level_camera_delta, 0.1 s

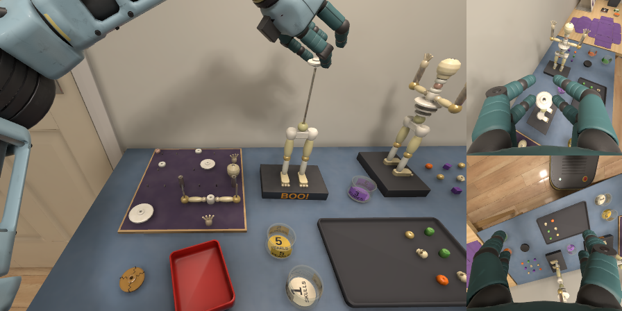R 375 104 127, 0 100 0, -94 0 34, 112, tips 19 -66 131, 19 66 131, -19 66 131, -19 -66 131. L 149 86 409, 71 61 34, 43 0 -90, 24, tips 19 20 131, 19 -20 131, -19 -21 131, -19 21 131. Base. Head 20 37. Camera 402, 0 61 80, 100 0 0

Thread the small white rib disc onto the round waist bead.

R500500500500500500500i500500500m500500500r500500500 L500508500500500500501t500500500i500500500m500505499r500496499 B500500500
